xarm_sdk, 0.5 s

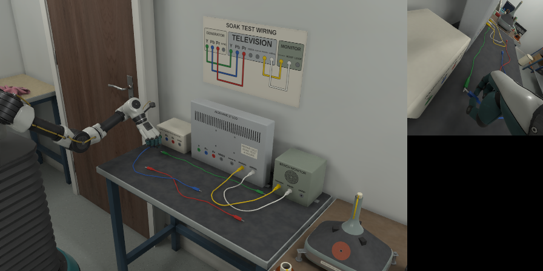R 586 -409 815, 11 2 -99, -17 -98 -4, 1, tips 22 34 106, 19 55 108, 6 46 62, -10 44 56, -22 42 50. Base. Camera -684 -1502 1703, 75 48 -44, 54 -84 0
arm.set_servo_cartesian([586.1, -409.1, 814.7, -177.6, -5.8, -10.0])
arm.set_gripper_position(10)
arm.move_thumb(21.9, 34.3, 106.0)
arm.move_index(18.7, 55.1, 107.6)
arm.move_middle(6.3, 45.7, 62.0)
arm.move_ring(-10.3, 43.7, 55.7)
arm.move_little(-22.0, 42.1, 50.2)
base.move(0.0, 0.0, 0.0)

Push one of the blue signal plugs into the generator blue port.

arm.set_servo_cartesian([615.5, -414.0, 819.7, -179.9, -3.3, 2.6])
arm.set_gripper_position(0)
arm.move_thumb(21.9, 45.4, 99.8)
arm.move_index(20.2, 46.3, 102.5)
arm.move_middle(6.3, 45.8, 61.2)
arm.move_ring(-10.4, 43.8, 55.7)
arm.move_little(-22.4, 42.1, 50.0)
